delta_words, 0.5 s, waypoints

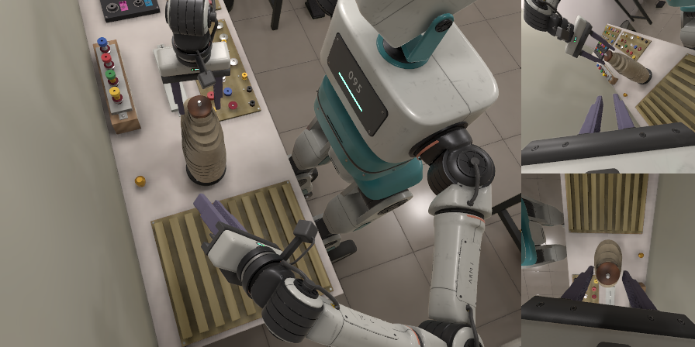R -73 741 480, 0 100 -1, -98 0 -21, 68. L -35 653 217, -46 55 70, 71 70 -8, 25. Base. Camera 1057, 8 92 40, 100 -8 0

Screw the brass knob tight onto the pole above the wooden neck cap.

R left 8 up 39 near 2 ccw 2 L right 0 B500500500
